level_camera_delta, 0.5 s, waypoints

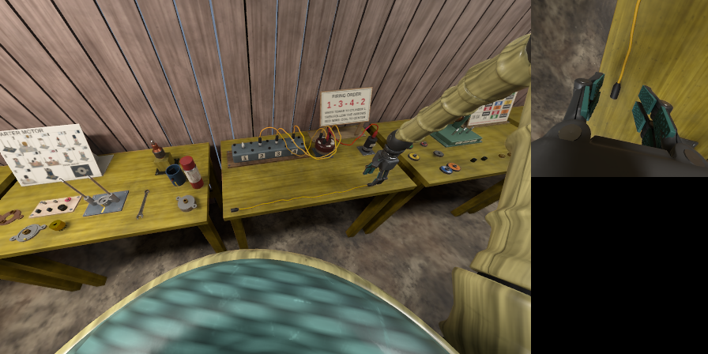R 537 678 569, 0 100 1, -22 -1 97, 59. Base. Camera 1549, 0 77 64, 100 0 0

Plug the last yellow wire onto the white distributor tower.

R499512499500500500468 B500500500
